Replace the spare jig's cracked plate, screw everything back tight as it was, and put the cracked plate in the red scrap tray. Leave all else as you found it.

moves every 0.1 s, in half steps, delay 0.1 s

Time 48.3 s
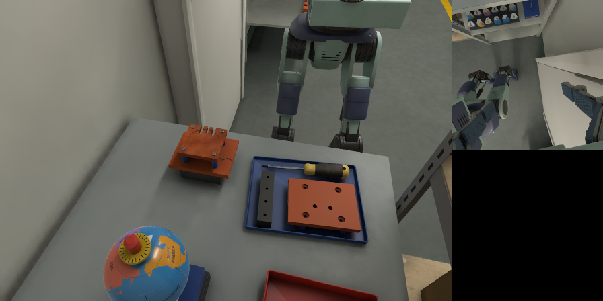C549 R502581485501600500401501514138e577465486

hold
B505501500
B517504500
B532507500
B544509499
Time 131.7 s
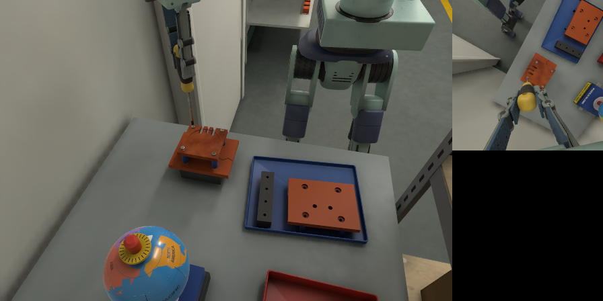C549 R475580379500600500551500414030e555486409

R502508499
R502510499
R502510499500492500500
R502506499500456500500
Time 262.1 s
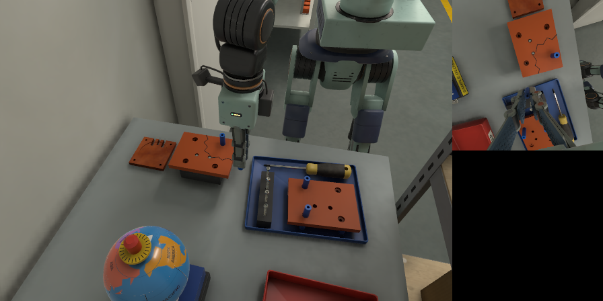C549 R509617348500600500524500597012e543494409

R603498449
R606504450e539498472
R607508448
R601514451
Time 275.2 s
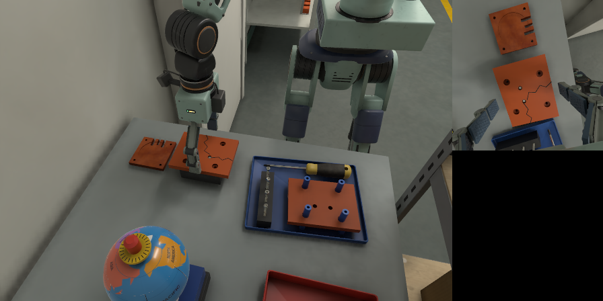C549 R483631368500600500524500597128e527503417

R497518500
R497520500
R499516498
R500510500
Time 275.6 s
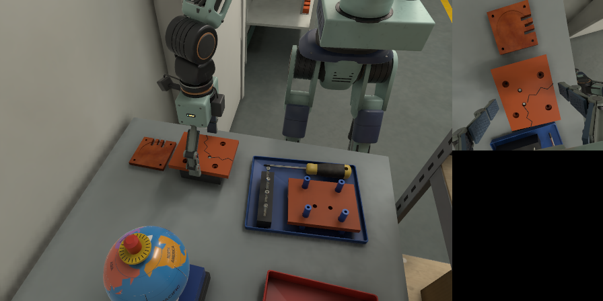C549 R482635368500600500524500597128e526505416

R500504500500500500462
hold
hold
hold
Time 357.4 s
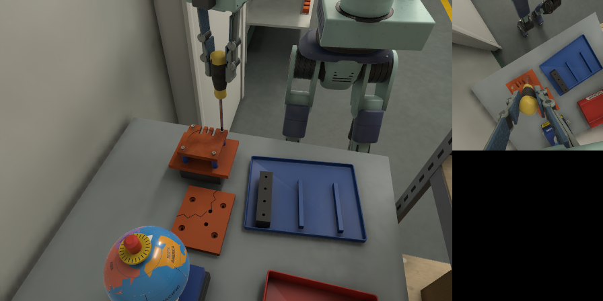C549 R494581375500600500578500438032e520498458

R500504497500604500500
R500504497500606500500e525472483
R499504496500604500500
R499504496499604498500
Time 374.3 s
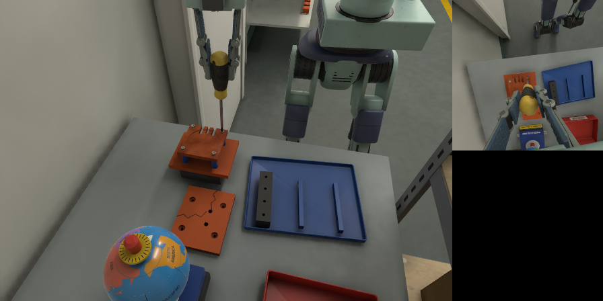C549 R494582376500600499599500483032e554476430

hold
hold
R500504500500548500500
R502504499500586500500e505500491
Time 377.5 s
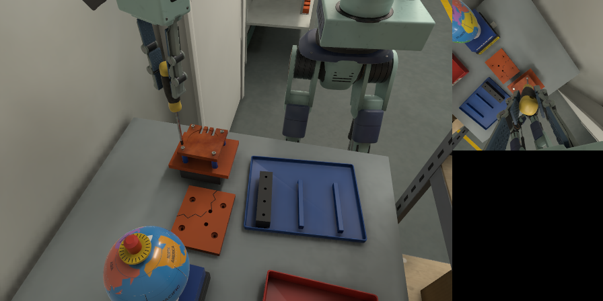C549 R471579361500600500418500558032e527497428

hold
R502500499
hold
hold
R498504501e492506503
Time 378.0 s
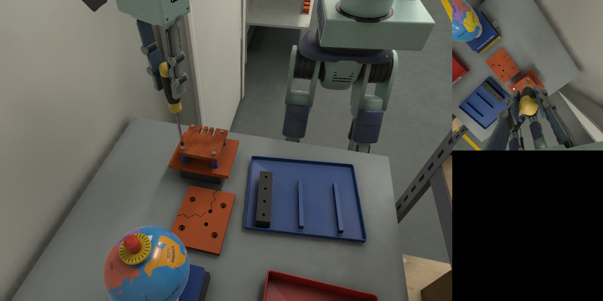C549 R471579361500600500418500558032e527497428

R498510501
R498512501
R500510500500508500500
R498506501500544500500
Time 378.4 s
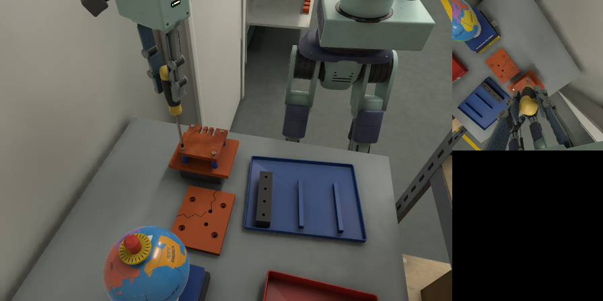C549 R471581361500600500420500560032e526497428

R498504504500584500500
R498504504500602500500
R500504503500606500500
R501504504500608500500e513490490
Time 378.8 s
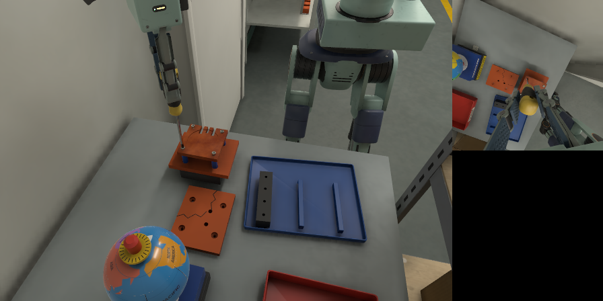C549 R470581362500600500478500598032e529496425

R502504503500604500500
R501504504500606500500
R502504503500606500500
R504504502500608500500
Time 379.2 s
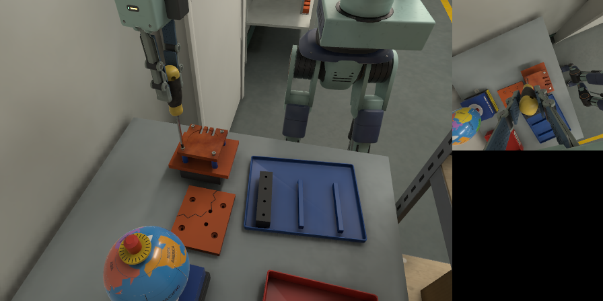C549 R471581363500600499555500584032e533493423

R504504502500604500500
R503504500500606500500e513496487
R503504500500606500500
R503504500500606500500
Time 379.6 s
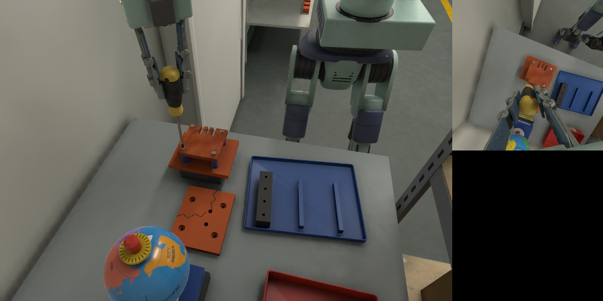C549 R472581363500600500598500518032e536492420

R504504499500604500500
R503504498500608500500
R503504498500598500500
R502496499500552500500
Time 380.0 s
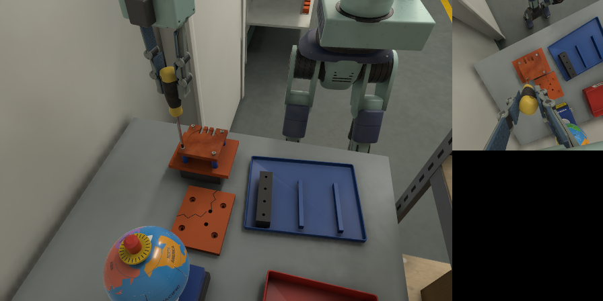C549 R472581362500600500583500445032e540492415

R500490500500500500500
R498488501502446499500e488500514
R498494504503410500500e482502519
R495500504500394500500
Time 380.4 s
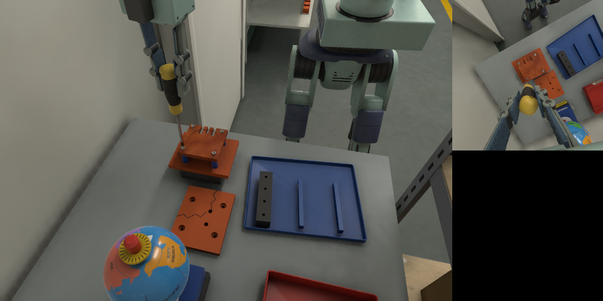C549 R472580363500600501596500473032e538492417

R496500501500390500500
R496500501500390500500
R497500500500390500500
R497498500500392500500
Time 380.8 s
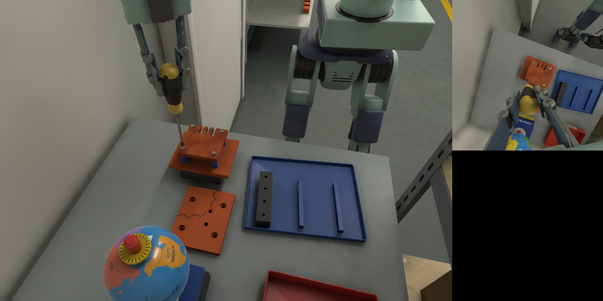C549 R471580363500600500584500554032e535492421

R496498498501392502500e481508518
R496500498501390502500
R498500497500392500500
R499500496502392499500
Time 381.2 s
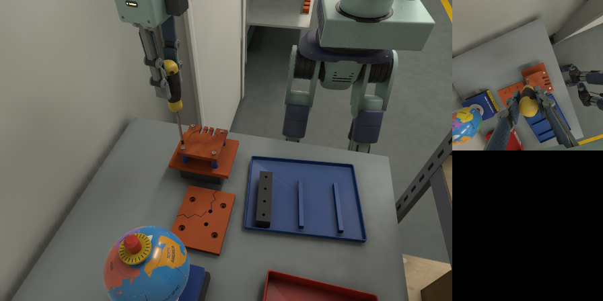C549 R471580362500600500516500599031e531494424

R499500496501390502500
R500500497501388502500e482508516
R502500499501390502500
R500500497502390499500
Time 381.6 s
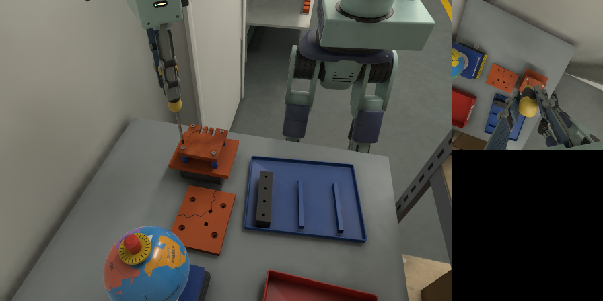C549 R471580362499600500437500578031e528496427

R502500496502392499500
R503500498500390500500e484510515
R504498499500392500500
R504498499501390502500
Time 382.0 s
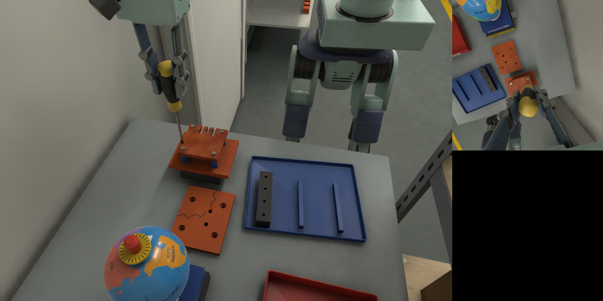C549 R471580361500600500400500507031e525498430

R504500499501390502500e484512515
R504502499501390502500
R502500503500390500500
R504498502502392499500
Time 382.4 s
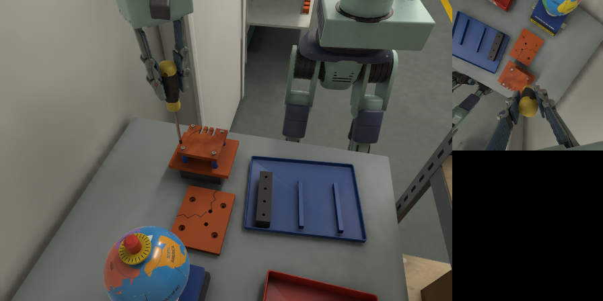C549 R472580361500600500429500430031e522501433

R502500503503390500500e483516514
R502500503501390502500
R501500504500392500500
R502500503500390500500
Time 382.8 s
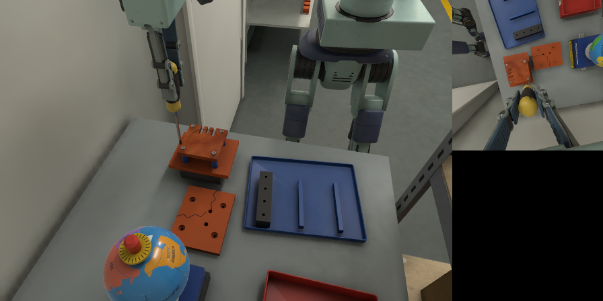C549 R473580362500600500504500400031e518504436

R501500504500390500500e482520516
R501500504503390500500
R498500504501396502500
R500500500500436500500
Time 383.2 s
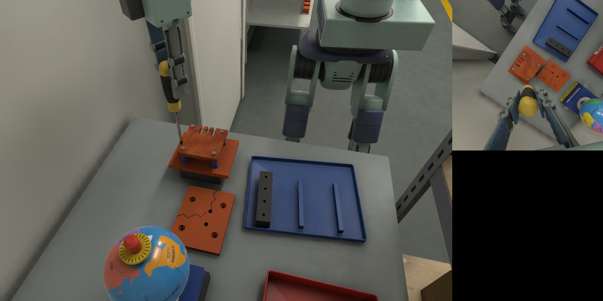C549 R473580362500600500576500435031e515507439

R500500500500480500500
R498500501500496500500
hold
hold
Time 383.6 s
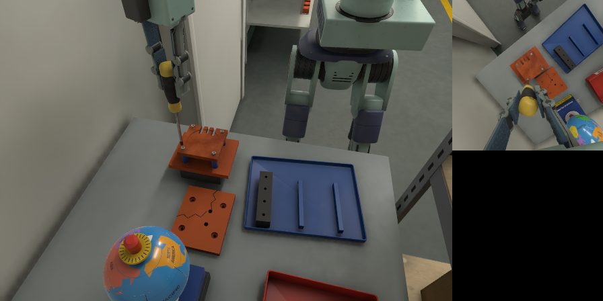C549 R473580363500600500582500443031e515508439

R501502502
R501506502
R500508503
R500508503
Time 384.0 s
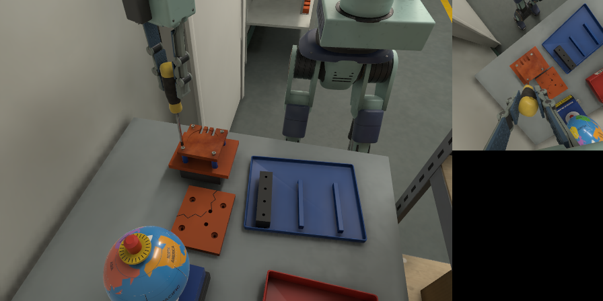C549 R473581363500600500582500443031e515508440

R501510502
R502512499500506500500
R502508496500544500500
R502504496500584500500e507492489
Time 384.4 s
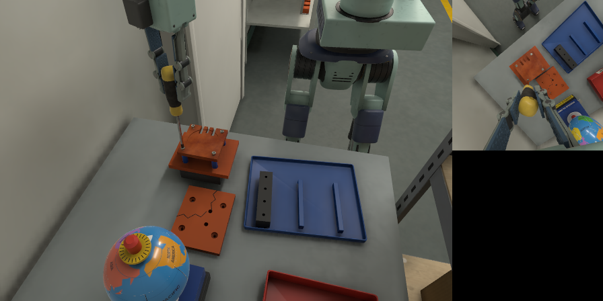C549 R473582363500600500573500432031e515507440

R502504493499602498500
R501504494499604498500
R499504493500606500500
R499504493500604500500
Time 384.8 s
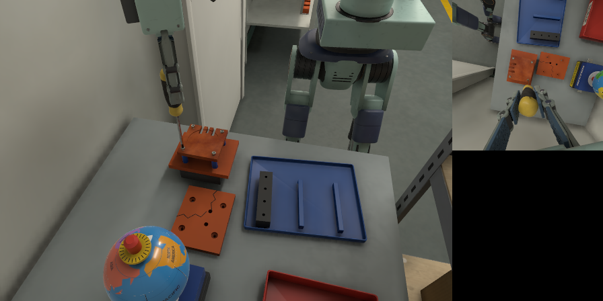C549 R473582362500600500504500400031e518504437

R498504494500604500500e512490486
R498504494500606500500
R496504495500606500500
R495504497500604500500
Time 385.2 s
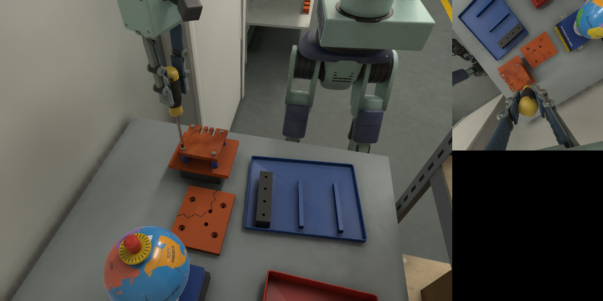C549 R473582360500600500431500427031e521502433

R495504497500604500500
R493504498500606500500e510494484
R494504499500606500500
R496504501500606500500
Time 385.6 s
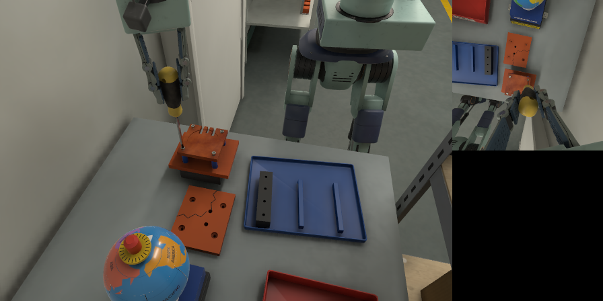C549 R471583360500600499400500498031e523500430

R497504502500604500500
R497504502500606500500
R497504502502604499500e510496487
R498504504502606499500
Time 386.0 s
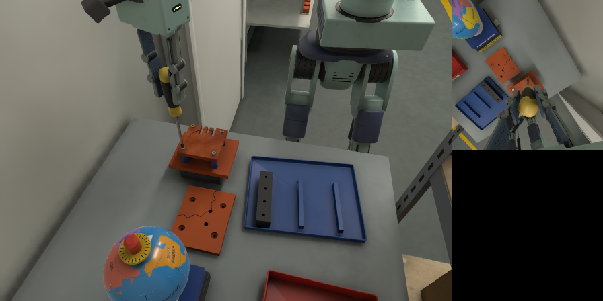C549 R470583361500600500429500570031e527498427

R501504504500604500500
R501504504500604500500
R502504503500604497500
R501504502500606497500
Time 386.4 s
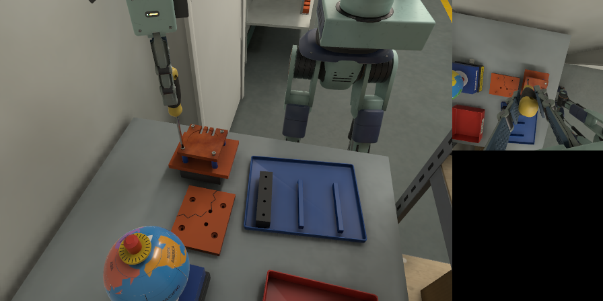C549 R470583362500600500500500600031e530495424

R504504502499606498500e511494489
R504504502500606500500
R506504501499604498500
R504504499499606498500
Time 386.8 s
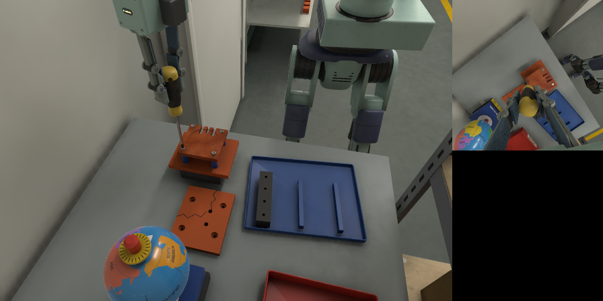C549 R471583363500600500571500570031e533494421

R504504499499604498500
R504504499500604500500e514494489
R506504498498606501500
R505504496498606501500
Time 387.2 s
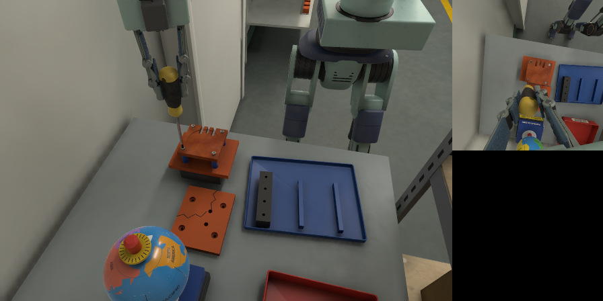C549 R472583363500600500600500498031e537492418

R503504498499604498500
R502504496499596498500
R502504496500560500500
hold
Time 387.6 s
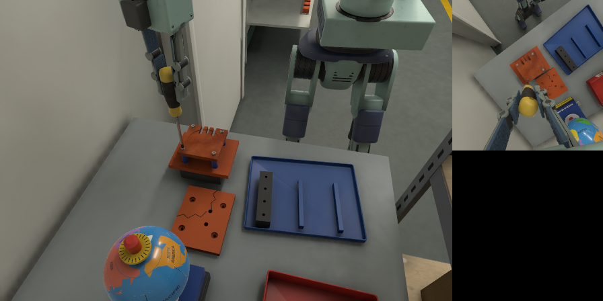C549 R472583363501600500578500438031e540492414

hold
hold
R500496500498492501500
R500490500498478501500
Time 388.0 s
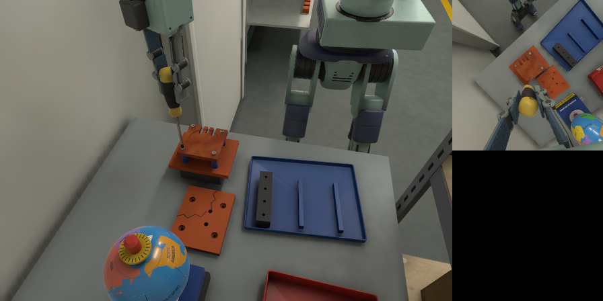C549 R472583363500600500579500439031e540492415

R497488500501444502500
R496494501501408502500e484504518
R496500501500394500500
R496498501500390500500
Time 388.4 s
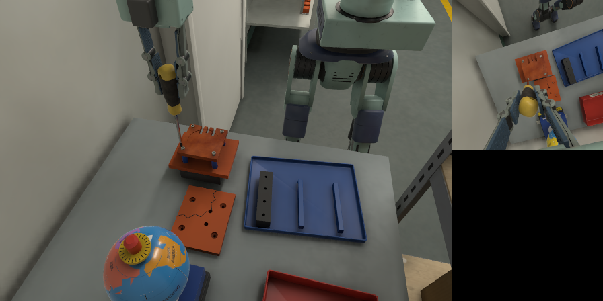C549 R471581363500600500600500494031e537492418

R496498498502390499500
R496500498502392499500
R493500498500392500500e479506519
R496500498501390502500
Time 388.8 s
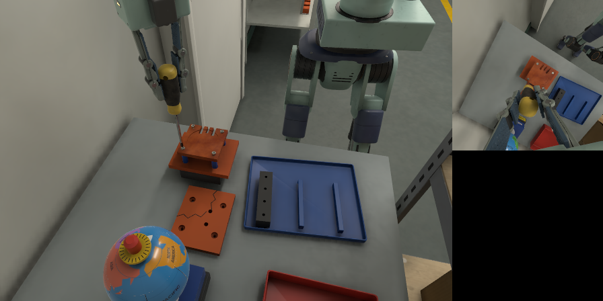C549 R470581362500600500571500571031e533494421

R498500497501392502500
R501500494500390500500
R499498496500388500500e481512515
R499500496500390500500
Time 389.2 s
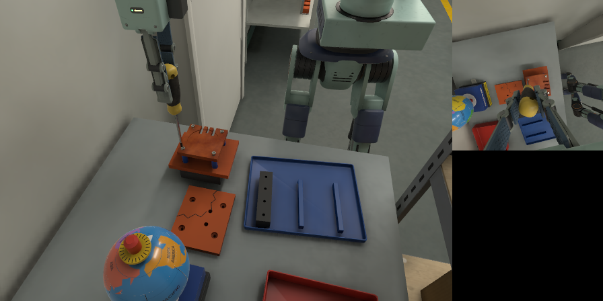C549 R470581361500600500495500600031e530496424

R501500494500392500500
R503500495501392502500
R505500496501392502500e483510514
R503500498503390500500
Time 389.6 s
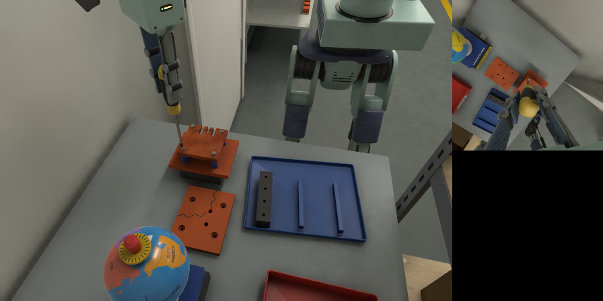C549 R471581360500600500423500564031e527498427

R502500499502390499500
R506498498500390500500
R506500501501392502500
R506500501501392502500e484510518
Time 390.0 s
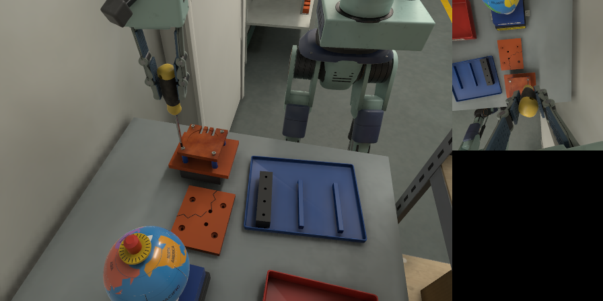C549 R471581360500600500401500485031e524499429

R506500501502390499500
R504500502500390500500
R504500505500390500500
R504500505501392502500e484512518
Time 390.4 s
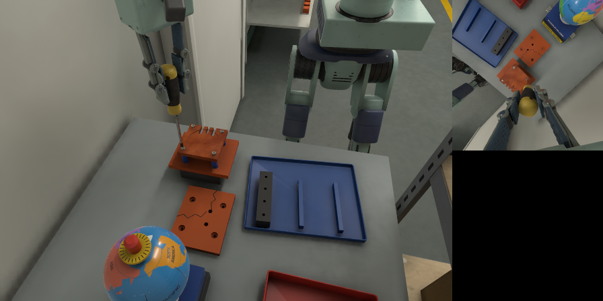C549 R472581361500600500444500417031e521502433

R502500506501390502500
R501500504502390499500
R501498504502388499500
R498500504500390500500e484518515
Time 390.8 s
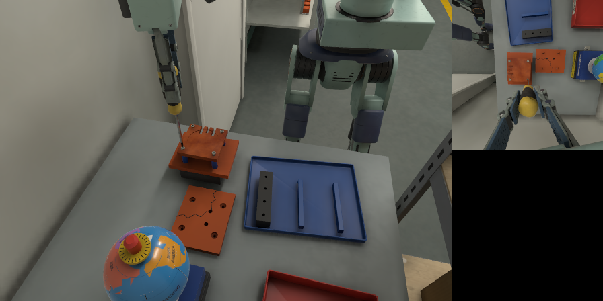C549 R473581361500600500526500403031e517505436

R499500506500392500500
R498500504501398502500
R498500501501438502500
R500500500500478500500
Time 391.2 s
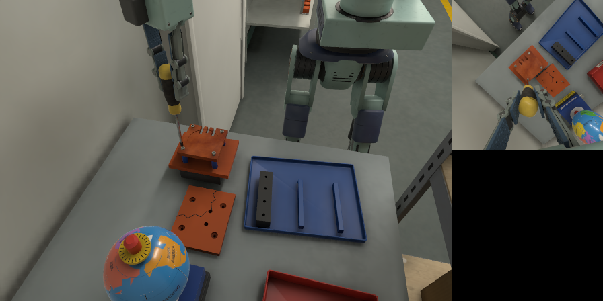C549 R472581362500600500581500441031e515508439

hold
hold
R501504502500500500500
R501508502
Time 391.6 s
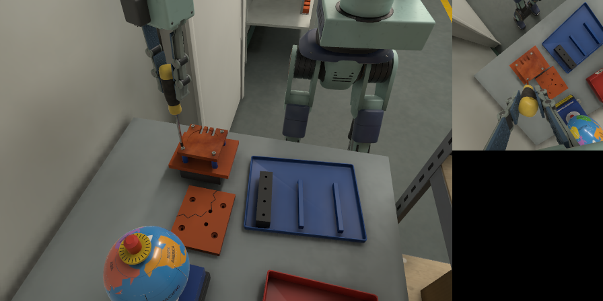C549 R472581362500600500582500443031e515508439

R498510501
R500508500500508500500
R502506499500544500500e502500499
R503504498500582500500
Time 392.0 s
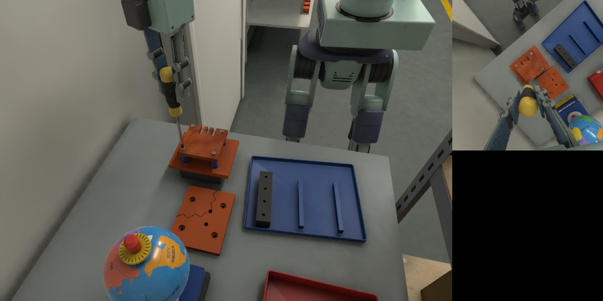C549 R473583362500600500573500432031e515508439

R502504496499602498500
R501504494499604498500
R502504493500606500500e512488486
R502504493500606500500
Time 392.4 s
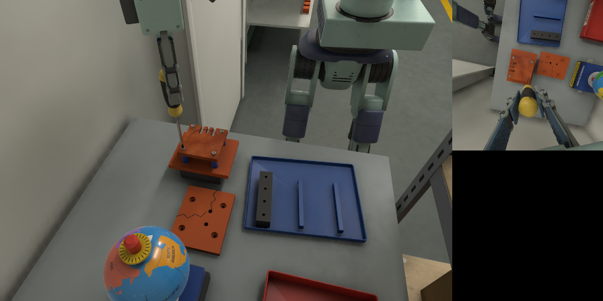C549 R473583362500600500505500400031e518505436

R499504496499606498500
R496504495499606498500
R498504494500606500500
R498504494500604500500
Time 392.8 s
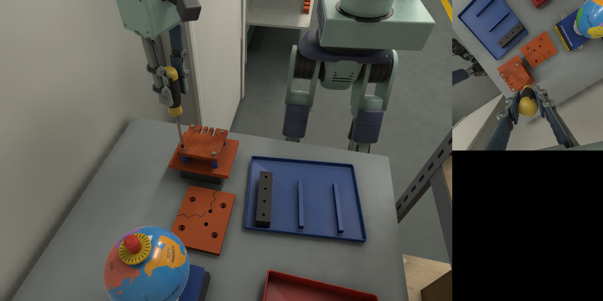C549 R472583361500600500431500427031e521501433

R498504497500604500500e510492487
R496504498499606498500
R494504499499606498500
R494504499500606500500
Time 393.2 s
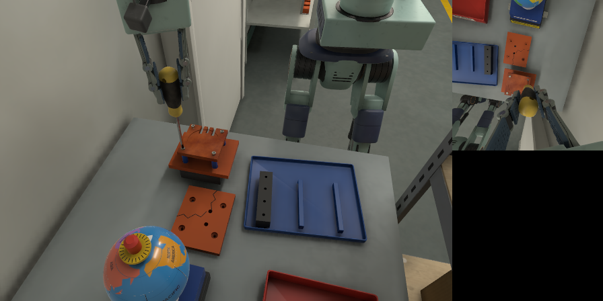C549 R471583360500600500400500497031e523500430

R497504500500606500500
R497504500500606500500
R497504502500606500500e511494489
R497504502500606500500
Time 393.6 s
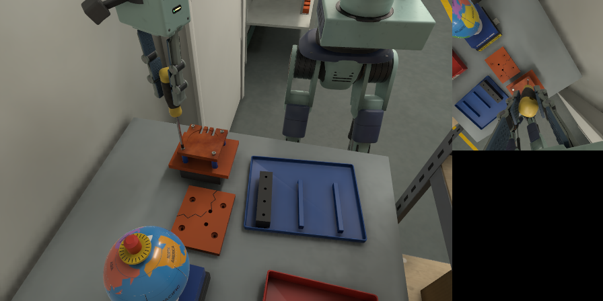C549 R471583361500600500428500569031e527498426

R498504504497606500500
R500504503498606501500
R500504503500604500500
R500504503500606500500e511494489
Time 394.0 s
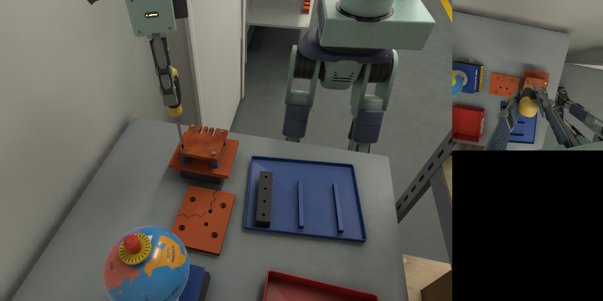C549 R470583362500600500499500600031e530496423

R502504503500606500500
R502504503498606501500
R504504502498606501500
R503504500500604500500
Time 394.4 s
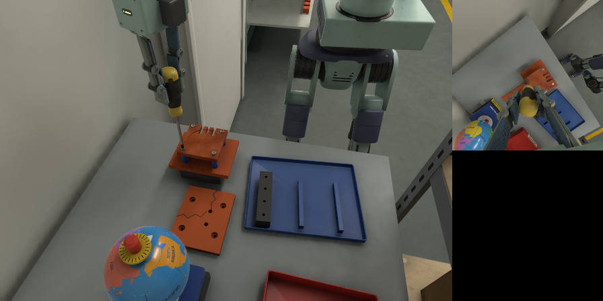C549 R471583363500600500571500571031e534494421

R503504500499606498500
R504504502498606501500e514494489
R506506501498606501500
R504506499500606500500
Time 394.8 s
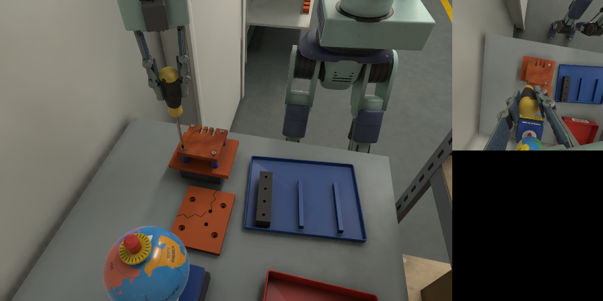C549 R472583363500600500600500499031e537492418

R505506496500606500500
R505504496500598500500
R503496498500554500500
R499490498500500500500
